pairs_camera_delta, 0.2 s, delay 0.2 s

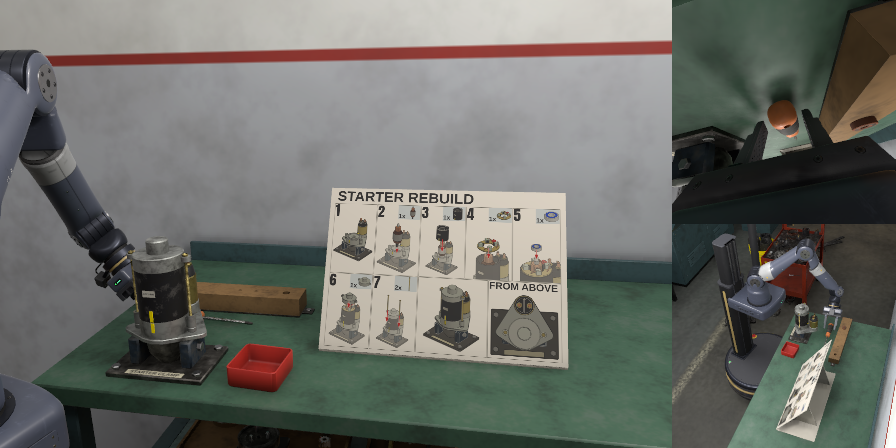R -332 174 1153, 65 75 11, 15 -27 95, 52. Camera 495, -2 -96 -27

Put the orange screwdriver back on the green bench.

position x=-15 y=-60 z=-16 rotation rx=+0.0 ry=+0.1 rz=+0.0
